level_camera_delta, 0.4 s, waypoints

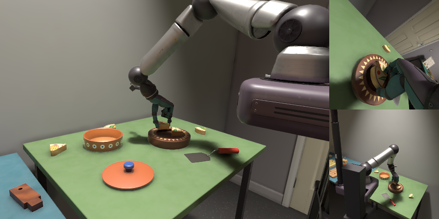R 13 273 855, 14 98 -16, 80 -1 60, 30, tips 15 16 124, 15 76 125, 6 45 63, -10 43 56, -22 42 51. Base. Camera 354, 2 24 97, 100 -7 0

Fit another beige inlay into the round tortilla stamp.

R500502500500500500485t501516498i502485497m500500500r500499500l501499501 B500500500
